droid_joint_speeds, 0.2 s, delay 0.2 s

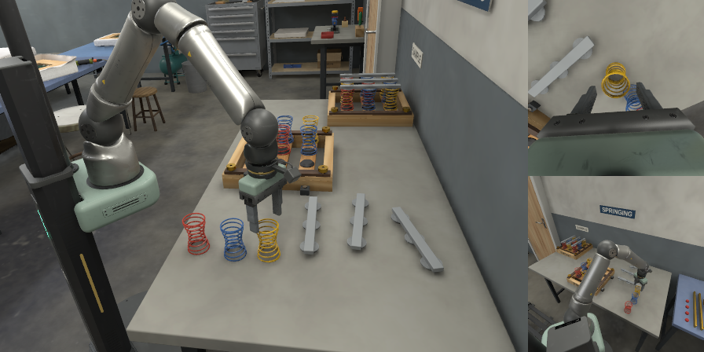R joints 58 35 -18 100 14 48 -3, 203 -503 110, 0 0 -100, -98 -18 0, 73. Torso joints 489. Base. Camera -252 -1086 628, 54 69 -48, 76 -64 -6

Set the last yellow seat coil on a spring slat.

[0.00, 0.01, 0.00, -0.01, 0.00, 0.00, 0.00, 0.34, 0.000, 0.000, 0.000, 0.00]
